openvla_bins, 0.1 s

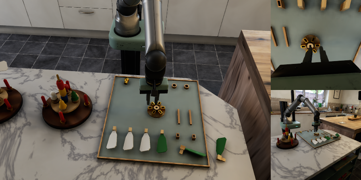R 72 49 1020, -1 69 72, -100 2 -3, 22. Base. Camera 1699, 0 -70 -72

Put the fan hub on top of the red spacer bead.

133 130 131 128 128 128 52 128 128 128
